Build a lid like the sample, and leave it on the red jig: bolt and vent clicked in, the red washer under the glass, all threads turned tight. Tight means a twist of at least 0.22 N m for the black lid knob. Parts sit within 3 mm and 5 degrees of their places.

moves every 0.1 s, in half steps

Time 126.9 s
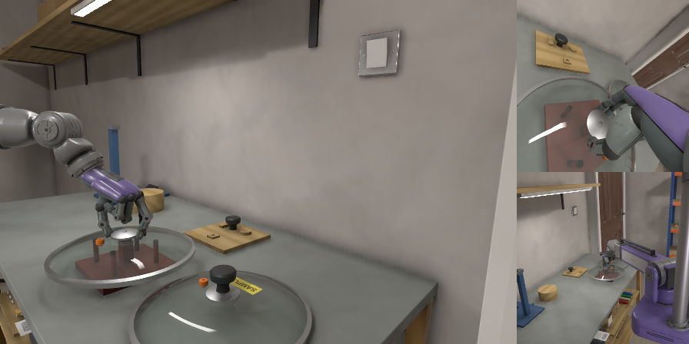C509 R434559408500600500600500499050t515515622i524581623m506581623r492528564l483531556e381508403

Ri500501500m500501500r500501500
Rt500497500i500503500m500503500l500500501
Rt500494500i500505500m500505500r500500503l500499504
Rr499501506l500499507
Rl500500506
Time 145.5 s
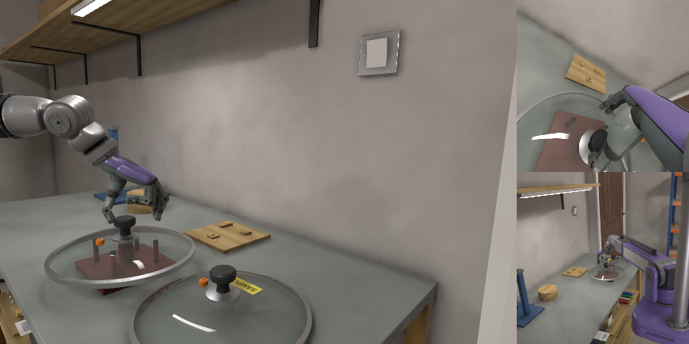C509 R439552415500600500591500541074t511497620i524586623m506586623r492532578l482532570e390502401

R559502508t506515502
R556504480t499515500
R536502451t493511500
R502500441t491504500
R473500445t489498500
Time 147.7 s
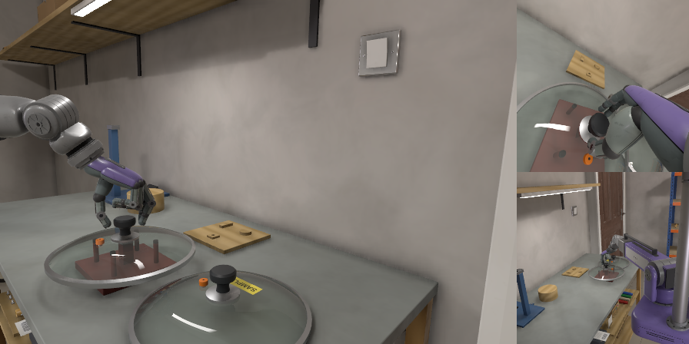C509 R434553408500600500591500541049t515514622i524579623m506578623r492532578l482532570e385503394

Rt500502500i500495500m500495500
Rt500503500i500495500m500495500
Rt500503500i500495500m500495500
Rt500504500i500494500m500495500
Ri500494500m500495500
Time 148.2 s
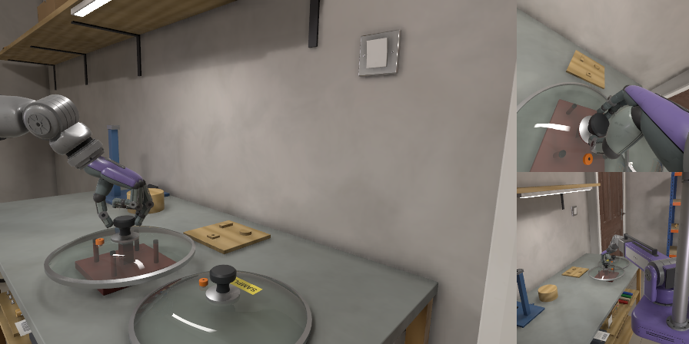C509 R434553408500600500591500541038t515518622i524572623m506571623r492532578l482532570e385503394

Rt500505500i500496500m501500500
Rt500503499m500498499
Rt501509498i499495499m500495498r500499498l501500499
Rt501515496i499491498m500491497r500499496l501499496
Rt501517496i499490498m500491497l502499496
Rt502517496i499489498m500490497r500499496l502499496
Rr500499496l502500496
Rr500499496l501499496
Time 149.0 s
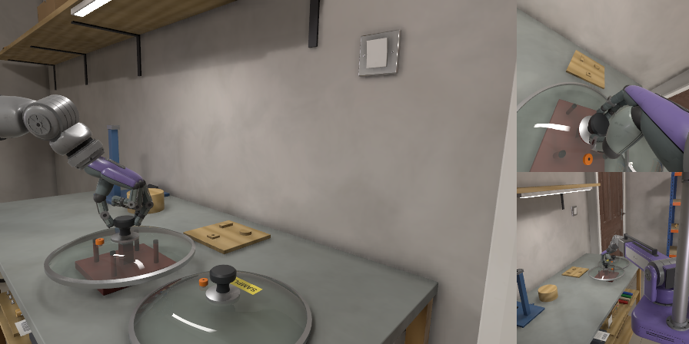C509 R434553408500600500591500541035t515520622i524570623m506569622r492530573l484531565e385503394

Rr500499496l501499496
Rm499491498r500499496l500499496
R497500500500506500500r500499496
R497500500500538500500r500499496
R499500499500574500500t502517496m500491497r500499496l500501498
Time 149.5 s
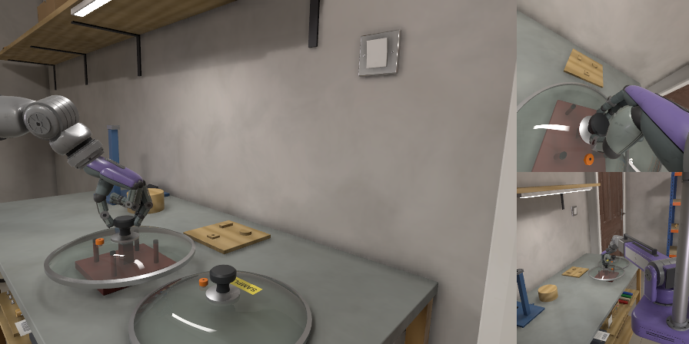C509 R434553408500600500595500532034t513520622i524570623m506570623r492529568l483530559e384503396

R499500499500594500500
R500500500500598500500
R499500499500600500500t506517496r500500497
R499500499499600501500
R499500499499600501500t509517496m499489496
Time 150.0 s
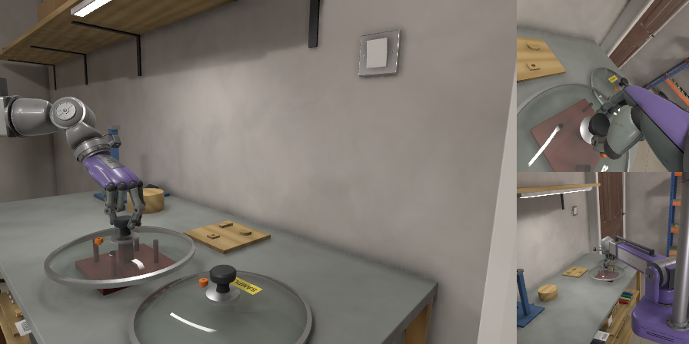C509 R434553408500600501587501452034t511521622i525569623m507571623r492528565l483531557e383503414

R499500499497602500500
R499500499497602500500t511517496r499501498
R499500499499598501500
R497500497499578501500
R496498499499556501500
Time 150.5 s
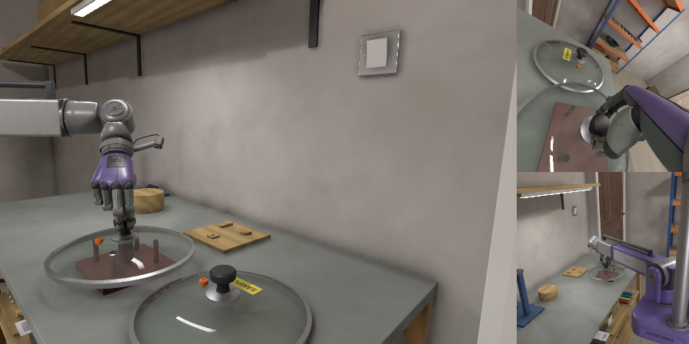C509 R435553408501600500525500403034t512521622i525568623m506571623r492529564l483531557e399503428

R497498500499536501500t511517496
R497500500500522503500
R496500499501512501500
hold
hold
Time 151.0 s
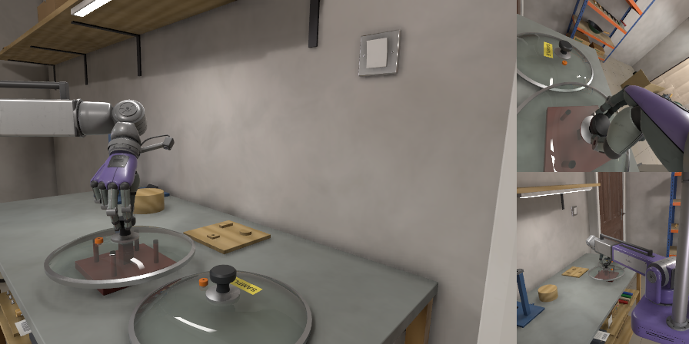C509 R435553408500600500508500400034t512521622i526568623m506571623r492529564l483531557e404503429

R497498500500518500500
R497498500500532500500
R497500500500534500500
R496500499501530501500
R497498500501522501500
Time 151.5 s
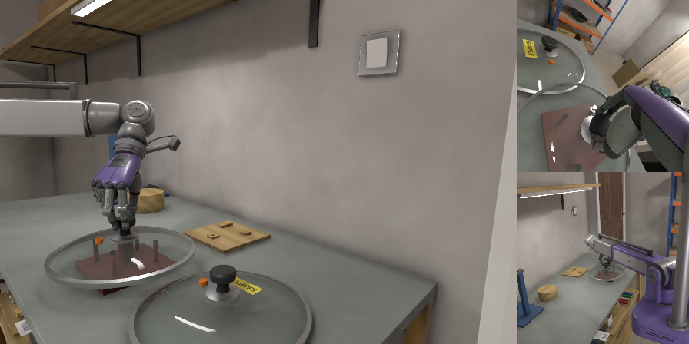C509 R434553408501600500489500401034t512521622i526568623m506571623r492529564l483531557e409503430

R497498500501516501500t512518496i496491498
hold
hold
R496498501500490500500t513521494i496489498m499486496
R496496501500476500500t514529490i496484496m499482494
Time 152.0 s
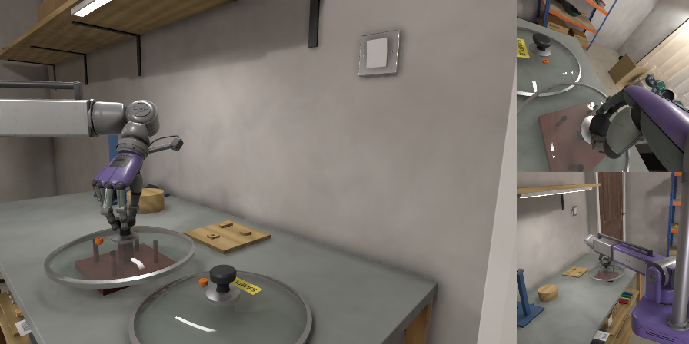C509 R435553408500600500485500401034t513521622i525568623m506571623r492529564l483531557e410503430

R497494500500470500500t513530489m499481493
R497492500500472500500i496483495
R499492501500474500500m500483493
R500492500500476500500
R500492500500478500500t506529489
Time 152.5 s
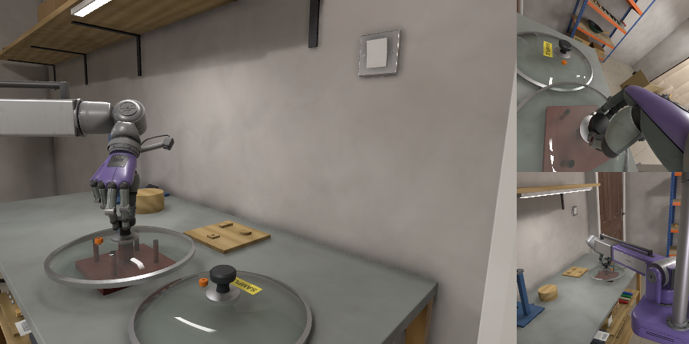C509 R434553408499600500510500401033t520522622i523570623m504569623r492529564l483531557e403503429

R500492500501482499500
R500492500500488497500t502529490i498481495m501484494
hold
Rt499529490m501485494
R501494501500500500500
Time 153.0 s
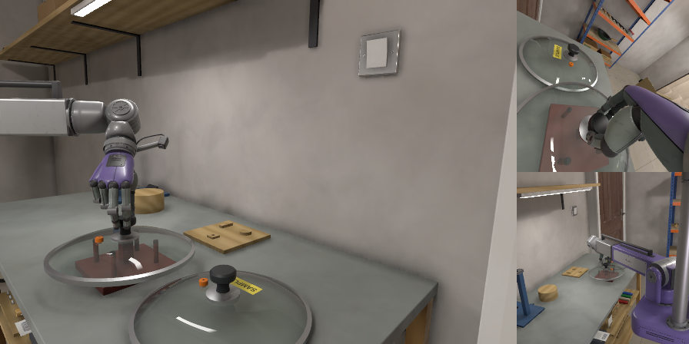C509 R434552408500600500519500402032t522521622i523569623m504568623r492529564l483531557e400502429

Rt498529489
R500494500
R499498499500504500500t498529490
R499504499500510500500
R499510499501512499500
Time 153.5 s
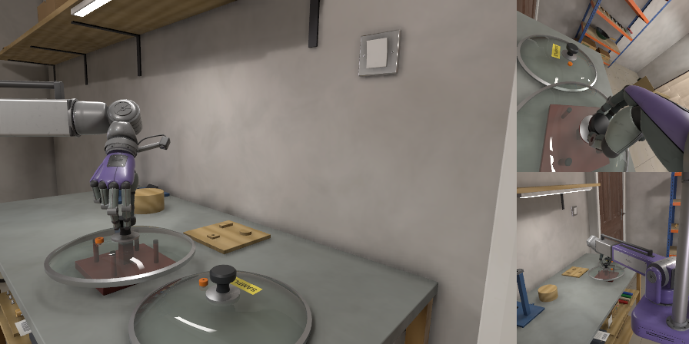C509 R434553408500600500516500401032t519521622i523569623m504569623r492529564l483531557e402503429

R499516499
R499522499t499529490i498482496
R499526501
R499526501t501530490i498484497
R499526501
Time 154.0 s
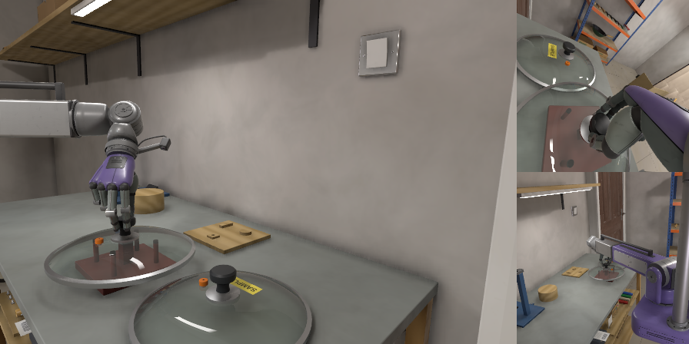C509 R434553407501600500513500401032t518521621i524569623m504569622r492529564l483531557e402504429

hold
R500526500
hold
R500524500
R500518500
R500510500
R500506500
R500504500
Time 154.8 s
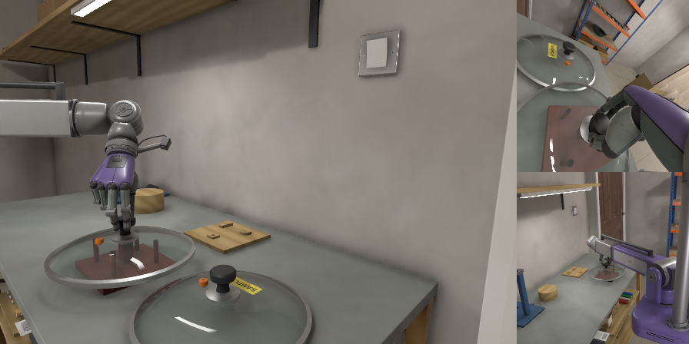C509 R434553407501600500513500401033t518521622i524569623m504569622r492529564l483531557e402503429

R499502499
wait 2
Rt500516496i499492498m501492497r500500499
Rt500501500i500501500m499500500r500500499l499500500
Rt500499500m500501500r499500500l499500500
Rr499500500l501500500
Rt500499500i500501500m500501500r500501500l501500500
Rm500501500r501500500
Rt500496500i499505500m500505500r500500501l500500501
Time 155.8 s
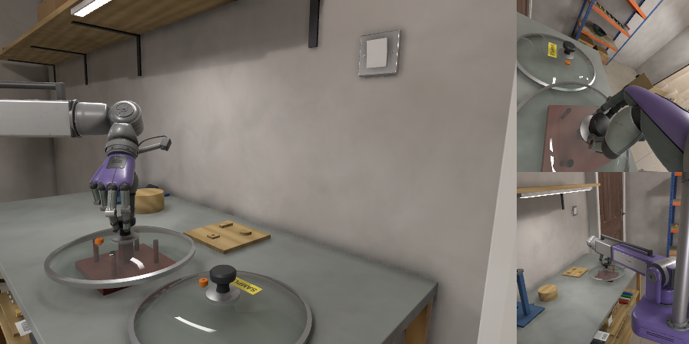C509 R434553407500600500513500401038t518518622i525571623m504572623r492529564l482531556e402503429

Rt498493500i499510499m501509500r500501505l500500505
Rt498491500i499512499m501511500r499501506l500500509
Rt498495500m502507500
Rt499499500i500503500m501504500r500500506l500501507
Rm501501500r500500505
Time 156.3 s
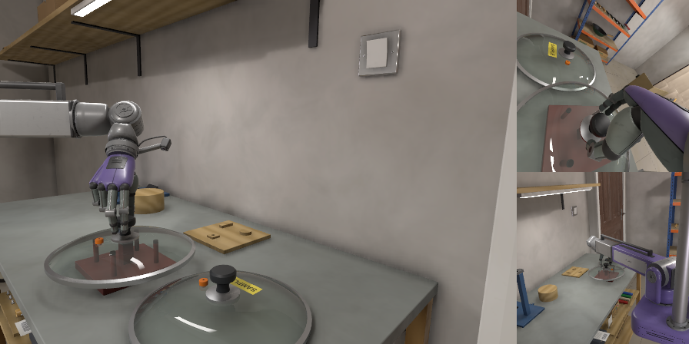C509 R434553407500600500513500401057t516511622i523583623m506583623r492530573l482531566e402503429

R500488500t499501500r500501504l500502504
R500470500r500501503l500501502
R496450499500496500500l500501502
R490436499500488500500r500501501
R483436497500480500500l500500502
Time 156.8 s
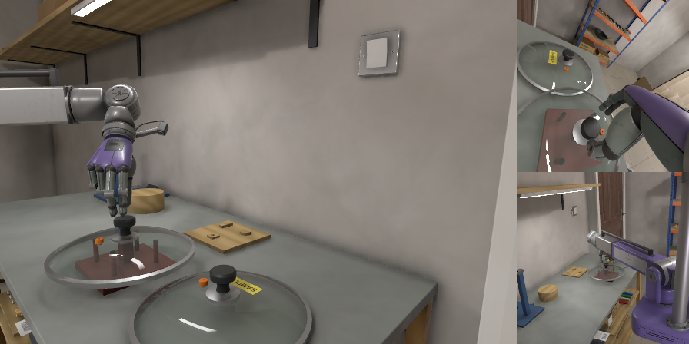C509 R433543407500600500519500402056t515512622i524583623m506583623r492531577l482532569e400496429

R476442499500470500500
R475454497500466500500
R475460497500468500500
R480468497500474500500
R484474499500480500500
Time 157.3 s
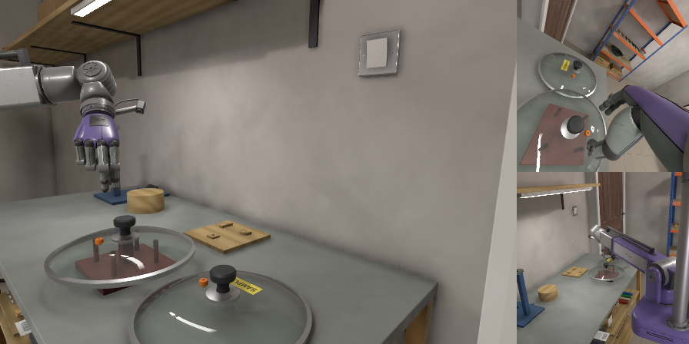C509 R428532407500600500543500410056t515512622i524583623m506583623r492531578l481532570e389486425

R489484500500488500500
R494492500
hold
hold
hold
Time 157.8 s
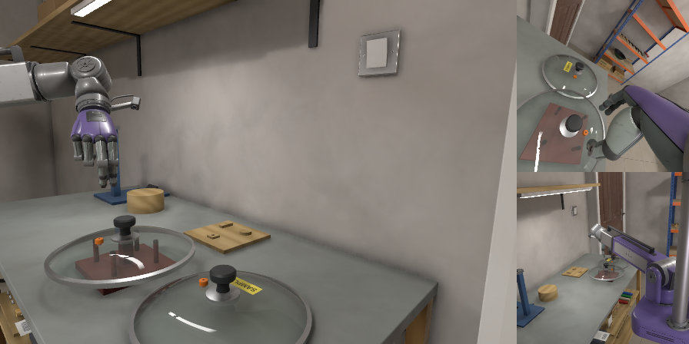C509 R427531407500600500546500411056t515512622i524583623m506583623r492531578l481532570e386485425

hold
hold
hold
hold
hold
